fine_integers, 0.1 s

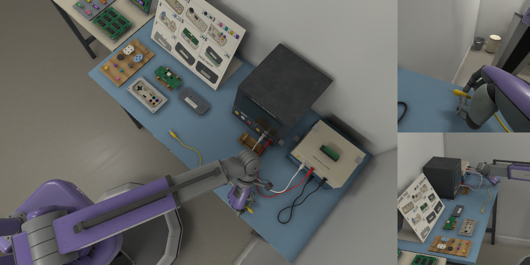R 495 -389 25, 6 -51 -86, -99 9 -13, 0, tips 18 37 104, 19 58 104, 7 33 73, -8 29 67, -17 31 58. Base. Camera 370 -277 1056, 22 21 -95, 64 -77 -2
49546,-38861,2486,18288,-20754,6358,0,1776,3667,10421,1918,5817,10360,667,3268,7264,-831,2874,6706,-1663,3090,5841,0,0,0

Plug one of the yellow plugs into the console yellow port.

50717,-38228,4442,19370,-19853,6972,0,1778,3869,10306,1969,5549,10218,668,3314,7581,-840,2928,6741,-1695,3069,6159,-5,5,1
